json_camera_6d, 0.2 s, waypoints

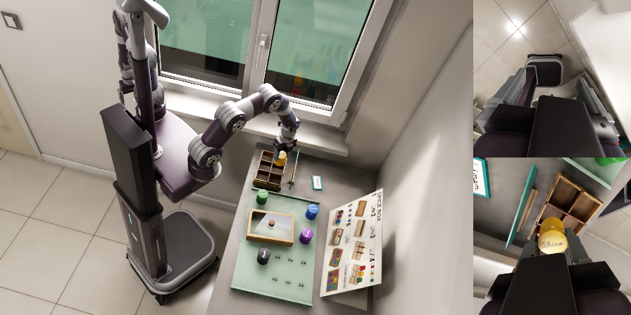R 211 -8 1842, -9 63 77, -90 27 -33, 50. L -507 -281 1910, -9 63 77, 87 -33 37, 94. Base. Camera 1544, 9 -63 -77
{"right": {"position": [0.211, -0.008, 1.842], "rotation": [0.418, 0.725, -0.547, -0.904, 0.270, -0.333], "gripper": 0.050}, "left": {"position": [-0.507, -0.281, 1.910], "rotation": [-0.488, -0.702, 0.518, 0.868, -0.332, 0.369], "gripper": 0.094}, "base": [0.000, 0.000, 0.000]}

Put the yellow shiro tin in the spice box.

{"right": {"position": [0.210, -0.001, 1.853], "rotation": [0.423, 0.725, -0.544, -0.902, 0.277, -0.332], "gripper": 0.041}, "left": {"position": [-0.507, -0.281, 1.909], "rotation": [-0.488, -0.703, 0.517, 0.868, -0.332, 0.368], "gripper": 0.094}, "base": [0.000, 0.000, 0.000]}
